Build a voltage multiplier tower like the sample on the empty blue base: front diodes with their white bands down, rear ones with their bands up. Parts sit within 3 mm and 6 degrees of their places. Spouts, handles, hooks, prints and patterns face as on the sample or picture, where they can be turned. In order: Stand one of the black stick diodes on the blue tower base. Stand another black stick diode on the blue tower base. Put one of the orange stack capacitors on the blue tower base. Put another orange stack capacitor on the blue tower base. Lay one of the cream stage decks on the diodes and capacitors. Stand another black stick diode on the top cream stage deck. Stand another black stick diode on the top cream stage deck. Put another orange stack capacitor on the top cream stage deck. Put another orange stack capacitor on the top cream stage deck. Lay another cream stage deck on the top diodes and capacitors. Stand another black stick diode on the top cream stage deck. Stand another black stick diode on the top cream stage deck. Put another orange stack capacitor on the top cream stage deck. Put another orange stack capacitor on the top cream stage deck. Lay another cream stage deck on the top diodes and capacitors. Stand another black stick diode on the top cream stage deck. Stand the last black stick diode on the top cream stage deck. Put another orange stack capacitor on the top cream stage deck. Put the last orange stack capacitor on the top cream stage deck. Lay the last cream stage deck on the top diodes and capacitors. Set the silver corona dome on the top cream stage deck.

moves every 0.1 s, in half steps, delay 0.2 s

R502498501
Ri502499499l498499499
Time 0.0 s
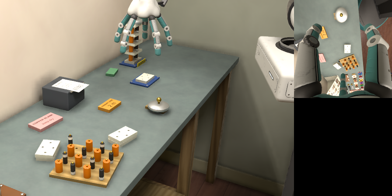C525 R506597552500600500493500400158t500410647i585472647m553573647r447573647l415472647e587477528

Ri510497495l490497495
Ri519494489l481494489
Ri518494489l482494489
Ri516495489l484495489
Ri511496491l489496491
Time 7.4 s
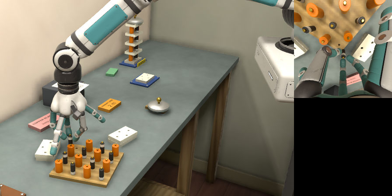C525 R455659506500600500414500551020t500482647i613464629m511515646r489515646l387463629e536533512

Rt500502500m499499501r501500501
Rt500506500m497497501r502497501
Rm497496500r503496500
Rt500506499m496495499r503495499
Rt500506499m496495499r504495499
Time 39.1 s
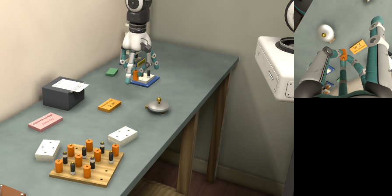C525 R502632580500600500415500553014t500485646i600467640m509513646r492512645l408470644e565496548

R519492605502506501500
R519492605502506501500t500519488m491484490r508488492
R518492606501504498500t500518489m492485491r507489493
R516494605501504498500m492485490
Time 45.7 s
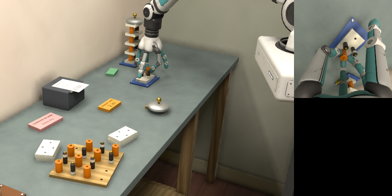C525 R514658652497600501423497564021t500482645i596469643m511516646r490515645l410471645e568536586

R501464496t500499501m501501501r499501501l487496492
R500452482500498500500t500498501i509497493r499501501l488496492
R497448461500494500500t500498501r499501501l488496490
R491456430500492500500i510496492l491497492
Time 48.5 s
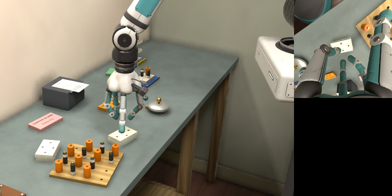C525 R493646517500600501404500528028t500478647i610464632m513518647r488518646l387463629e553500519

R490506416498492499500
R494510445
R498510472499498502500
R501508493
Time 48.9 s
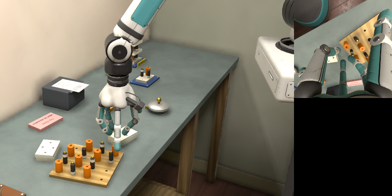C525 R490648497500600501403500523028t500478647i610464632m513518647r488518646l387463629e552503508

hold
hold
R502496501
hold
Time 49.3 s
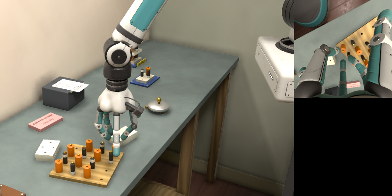C525 R490649495500600500403500522028t500478647i610464632m513518647r488518646l387463629e551505506

hold
R502498504
hold
hold
hold
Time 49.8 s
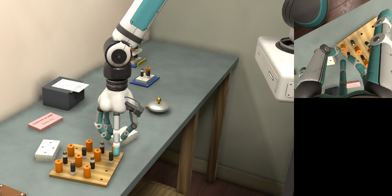C525 R490649495500600500403500522028t500478647i610464632m513518647r488518646l387463629e551505506

R502510504
R502524504
R502534501
R502538501
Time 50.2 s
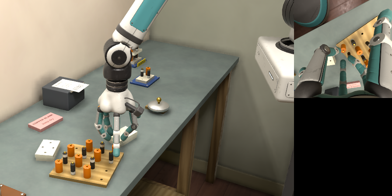C525 R490651496500600500403500522028t500478647i610464632m513518647r488518646l387463629e550505506

R503532503
R503520503
R502508501
hold
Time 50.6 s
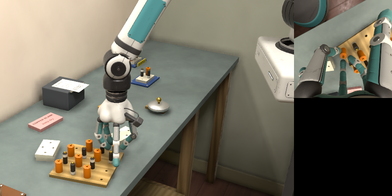C525 R490658496500600500403500522028t500478647i610464632m513518647r488518646l387463629e547511506

hold
Rt500502500i503499497m499499500r500499500
Rt500505500m497496500r502496500
Rt500505500
Rt500505500m497496500r503496500
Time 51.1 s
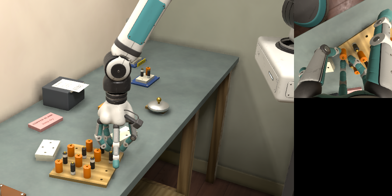C525 R490659496500600500403500522026t500479647i610464632m513517647r488517646l387463629e546512506

Rt500505500m497496500r503496500
Rt500500499m499499500r503496500
Rt500510494i502499498m494492494r505494495l502501501
Rt500519488i499500501m489485489r510488490l504502504
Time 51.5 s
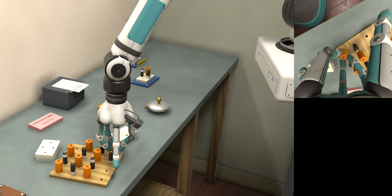C525 R490659496500600500403500522017t500484647i610464632m510514648r490513647l387463629e546512506

R503496503t500522486i496501504m488483487r511486488l506502505
R503482503t500522486i494502505l506502505
R503466505i494502505m488483487l506502505
R505456525t500522485i494502504r511485488l506502505
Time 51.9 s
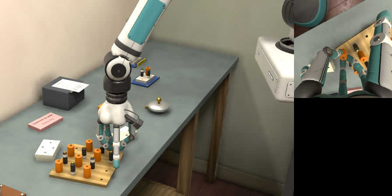C525 R490659496500600500403500522014t500485646i607465635m509513646r491512645l392465633e546511506

R507454548500498500500r511485489l506502504
R509462576i497501502m489482487l506502504
R513472597i495502503l505502503
R513484605i494502503r511485488l506502504
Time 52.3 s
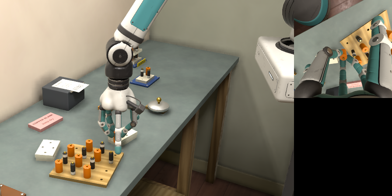C525 R491650503499600500402499521014t500485646i600467640m509513646r491512645l400467639e550505509

R514490608
R514496608501498498500i496502502l504501502
R515498607i495502503
R515498607
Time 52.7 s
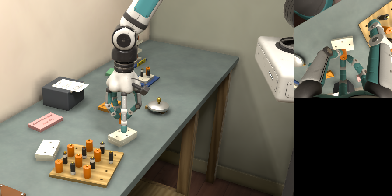C525 R494647526500600500402500521014t500485646i594469643m509513646r491512645l405469643e553501521

R515498607l502501501
R512498607500498500500
R512498607
R515498607m488481486l502501501
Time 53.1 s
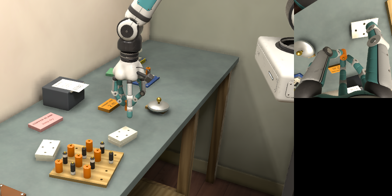C525 R497647549500600500402500520014t500485646i590471645m509513646r491512645l408470644e554501533

R515498607
R513498605
R513498605502498501500
R513498605
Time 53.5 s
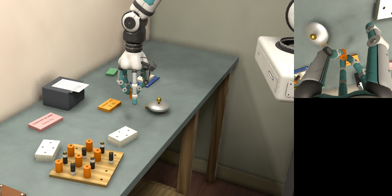C525 R499647572500600499402500520014t500485646i589471646m509513646r491512645l410471645e556503546

R513498605
R513498605
R513498605
R513498605501498498500
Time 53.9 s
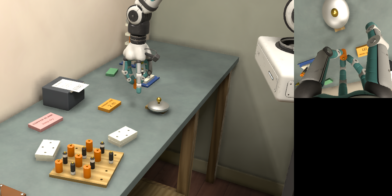C525 R502647595500600499402500519014t500485646i589471646m509513646r491512645l410471645e559507557

R513500605
R513502605
R513504602502500501500
R514510595
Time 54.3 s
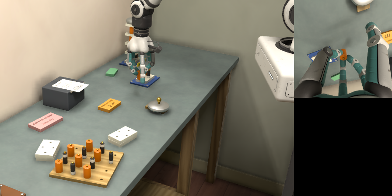C525 R505647618501600499402501518014t500485646i589471646m509513646r491511645l410471645e561514568

R513516581
R507520553502498501500
R503520524
R502512507m489480486l501500500
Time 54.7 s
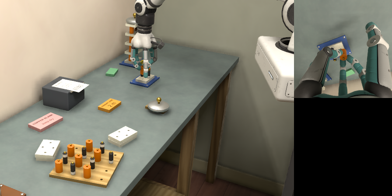C525 R508650638500600499402500517014t500485646i589471646m509513646r491511645l410471645e564525578

hold
R501496498
hold
hold
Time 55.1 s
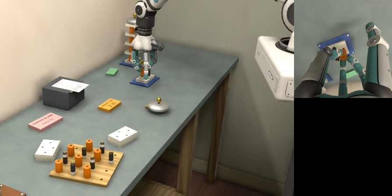C525 R508653640500600500401500517014t500485646i589471646m509513646r492512645l411471645e564529580

hold
R501498496
hold
R501496496
hold
R503498497
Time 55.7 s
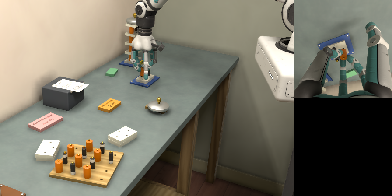C525 R508653640500600500401500517014t500485646i589471646m510513646r492512645l411471645e564529580

hold
hold
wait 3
R502502501497500500500
R502508501494500500500
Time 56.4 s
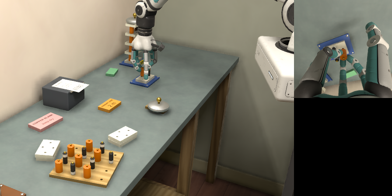C525 R508653640500600500401500517014t500485646i589471646m510513646r492512645l411471645e564529580

R502510501
R501510498499500502500
R501508498
R501506498m489480485r510486489
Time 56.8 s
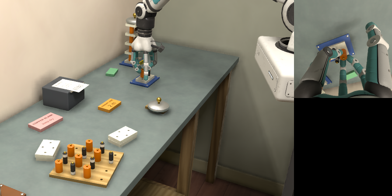C525 R508655640500600497401500517014t500485646i589471646m510513646r492512645l411471645e564531581

R501504498
R503506497
R503510497r510485489
R503512497t501523485m488480485
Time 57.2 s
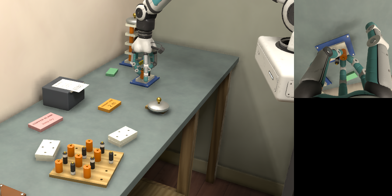C525 R508656640499600497401500517014t500485646i589471646m510513646r492511645l411471645e563532581

R504514495t501523484m488479485
R504516495
R504520495
R504522495m488479484r511484488
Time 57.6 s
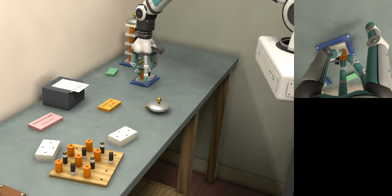C525 R508657640499600498401499517013t500485645i589471646m510513646r492511645l411471645e563533582

R505524494t500524483m486481485r512483486
R505526494t500525483r513482486
Rt500526482m485480485r513482486
Rr513482485
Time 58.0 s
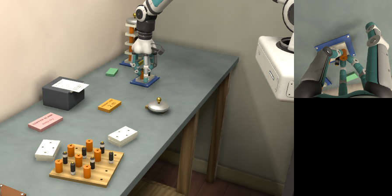C525 R508657640499600498401499517013t500486645i589471646m509513645r492511645l411471645e563534582

hold
hold
R505526494
R505530494
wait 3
R502512494
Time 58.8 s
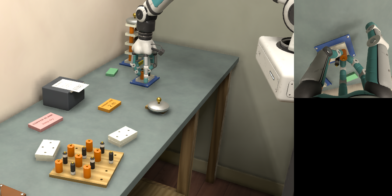C525 R508658640498600498401499517013t500486645i589471646m509513645r492511644l411471645e563534582

R501498496t500520487m489484489r510486490
R501498496t500507496m496494497r504495497
R503498497t500500499m500499500r501500500
R503498497t500500499m500500499r500500499
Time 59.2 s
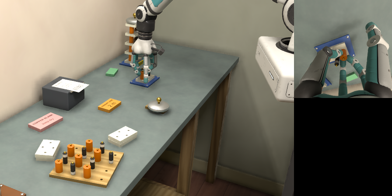C525 R508657640499600497401499517014t500486645i589471646m509513646r491512645l411471645e563533582

Rt500500499m500500499r500500499
Rm500501499r500501499
Rt500498500m502502500r499502500
hold
Rt500498500r499502500
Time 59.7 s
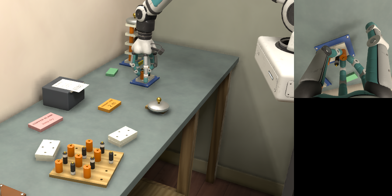C525 R508657640499600497401500517018t500483645i589471646m510515646r490513645l411471645e563533581

Rr500501500
R501494498t500499500i508497496r499501500l492497496
R501482498t500498501i513496492m501501500r499502501l485495491
R501468496t500496501i516495489m502502500r498503501l484495490
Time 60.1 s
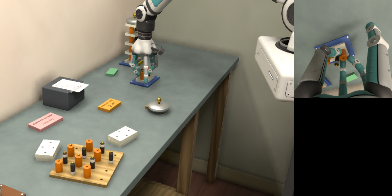C525 R508657640499600497401500517022t500481645i590471645m512516646r489515645l411471645e563533581

R494460482t500493501i514495489m504505500r496506501l486495490
R486464464t500490501i511496491m506508501r494508501l490497493
R472472440t500489501m507509501r493510501l494498495
R463482417500498500500t500489500i504499497m507510500r493510500l497499497
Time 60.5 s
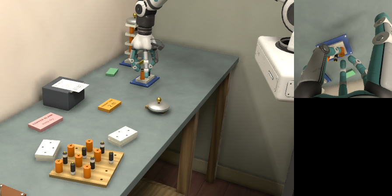C525 R507651638499600497401499517032t500475646i607465634m514520646r486519646l392465634e564528580

R457490402t500489500m507510500r493510500l498499498
R456496400500498500500t500491500i501500499m506508500r494508500l497499497
R456498400500498500500t500494500
R456500400500498500500m502503500
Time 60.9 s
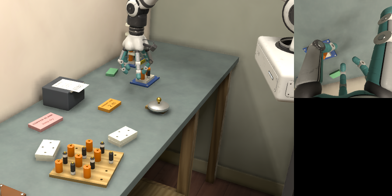C525 R498648620499600498401500516061t500461647i612464629m523531646r478531646l389464631e560521572

R456500400500498500500
R456500400500496500500
R455500402
R456500400500498500500
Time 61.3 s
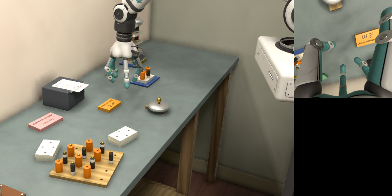C525 R488648598500600498401500514070t500457647i612464629m525535647r475535646l389464631e554518561

R456500400500498500500
R455500402
R455502402500498500500
R456502400
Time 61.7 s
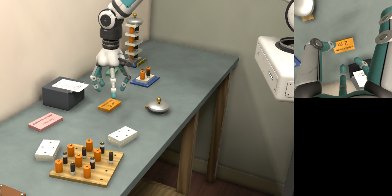C525 R477649577500600499401500512070t500457647i612464629m525535647r475535646l389464631e548517550

R455500402500498500500
R456500403499496502500
R456500403
R456500403500498500500
